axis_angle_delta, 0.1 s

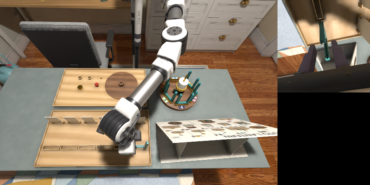R 872 -276 936, 2 20 -98, -99 11 1, 33. Base. Camera 984 -285 1509, -50 9 -86, 14 99 2

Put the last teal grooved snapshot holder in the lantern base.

position: 0.0 0.0 -0.4; rotation: 0.04 -0.01 -1.00 0.3
base: 0.0 0.0 0.0
